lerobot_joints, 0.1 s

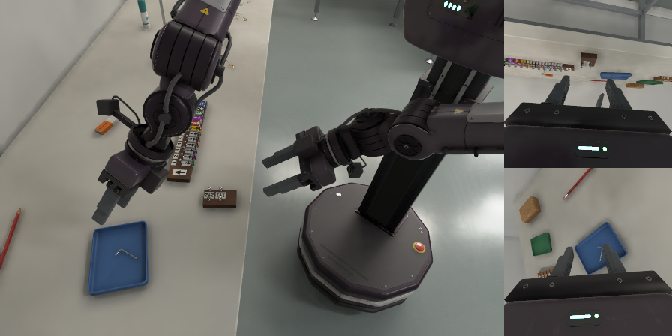R joints 97 25 -120 57 -48 -13 15, 764 -273 119, 59 -21 -78, -78 -42 -47, 50. L joints 90 14 -122 102 -6 -35 108, 506 -144 84, 56 -60 -57, 73 68 0, 62. Torso joints 765. Camera 843 102 583, -49 -43 -75, -68 74 2
{"right_j1.pos": 96.5, "right_j2.pos": 24.5, "right_j3.pos": -120.0, "right_j4.pos": 57.0, "right_j5.pos": -47.7, "right_j6.pos": -12.5, "right_j7.pos": 14.6, "right_grip.pos": 46, "left_j1.pos": 89.8, "left_j2.pos": 14.2, "left_j3.pos": -122.3, "left_j4.pos": 101.8, "left_j5.pos": -6.5, "left_j6.pos": -35.3, "left_j7.pos": 108.2, "left_grip.pos": 56, "t1.pos": 765.3}

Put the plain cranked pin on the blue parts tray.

{"done": true}
